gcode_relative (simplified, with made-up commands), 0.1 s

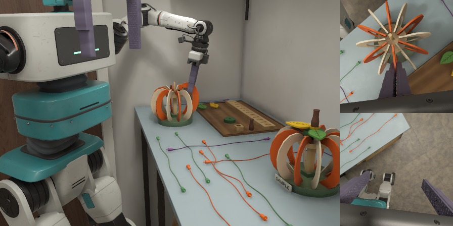R 397 -191 404, 0 0 -100, 0 -100 0, 128. L 227 519 150, -20 -4 -98, -17 98 0, 3. Base. Camera 770 -661 459, -46 84 -30, 88 47 -2

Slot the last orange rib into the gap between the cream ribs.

T2 G91 G1 X-1.0 Y-0.3 Z-2.6 A0.0 B0.0 C0.0 S0.3
